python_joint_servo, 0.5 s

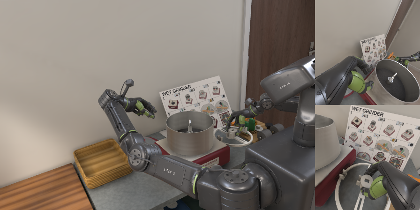R joints 65 69 -65 109 75 -50 49, 510 -248 89, 0 45 -90, 100 0 0, 34, tips 15 22 124, 24 71 125, 6 72 125, -10 40 59, -21 39 54. L joints 82 19 -27 40 88 -94 2, 618 136 264, -40 -62 -67, -84 54 1, 26, tips 15 -26 124, 24 -67 125, 6 -68 125, -10 -40 66, -21 -39 59. Torso joints 313. Base. Camera -290 590 748, 81 -43 -40, -50 -86 -8
right.servo_j([1.129, 1.210, -1.140, 1.906, 1.317, -0.870, 0.857])
right.gripper.move(0.034)
right.move_thumb(0.015, 0.022, 0.124)
right.move_index(0.024, 0.071, 0.125)
right.move_middle(0.006, 0.072, 0.125)
right.move_ring(-0.010, 0.040, 0.059)
right.move_little(-0.021, 0.039, 0.054)
left.servo_j([1.436, 0.339, -0.463, 0.694, 1.531, -1.638, 0.028])
left.gripper.move(0.026)
left.move_thumb(0.015, -0.026, 0.124)
left.move_index(0.024, -0.067, 0.125)
left.move_middle(0.006, -0.068, 0.125)
left.move_ring(-0.010, -0.040, 0.066)
left.move_little(-0.021, -0.039, 0.059)
torso.move(0.313)
base.move(0.000, 0.000, 0.000)

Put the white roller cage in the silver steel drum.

right.servo_j([1.413, 1.124, -1.053, 1.877, 1.462, -1.193, 0.903])
right.gripper.move(0.019)
right.move_thumb(0.018, 0.047, 0.117)
right.move_index(0.023, 0.058, 0.122)
right.move_middle(0.006, 0.060, 0.121)
right.move_ring(-0.010, 0.042, 0.056)
right.move_little(-0.021, 0.040, 0.052)
left.servo_j([1.441, 0.338, -0.463, 0.690, 1.531, -1.640, 0.029])
left.move_index(0.024, -0.068, 0.126)
torso.move(0.311)
